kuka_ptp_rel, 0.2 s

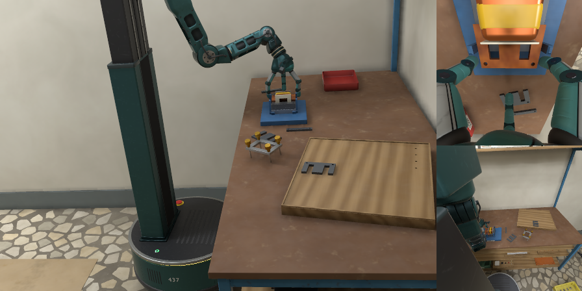R joints -29 12 92 -33 -81 -125, 467 146 70, 0 0 -100, -89 46 0, 106, tips 0 -69 152, 57 33 153, -42 25 152. Torso joints 721. Base. Camera 622 -1857 774, -20 88 -42, 98 18 -10

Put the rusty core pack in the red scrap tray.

PTP_REL {A1 -0.02, A2 -0.04, A3 0.09, A4 -0.01, A5 -0.04, A6 0.00}
GRIP(124.7)
SET_thumb({thumb_x 0.0, thumb_y 1.8, thumb_z 0.1})
SET_index({index_x 1.1, index_y 0.5, index_z 0.1})
SET_middle({middle_x -9.2, middle_y 4.6, middle_z 0.2})
